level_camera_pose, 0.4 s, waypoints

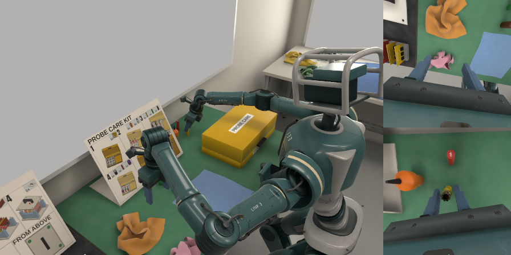R -18 902 1344, -31 94 14, 39 -1 92, 31. L -104 705 685, -1 100 0, 59 1 81, 69. Base. Camera 1753, 0 56 83, 100 0 0
R495725586469594514539499592031 L474676421499600500559501581069 B500500500

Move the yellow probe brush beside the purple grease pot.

R495725586469594514539499592025
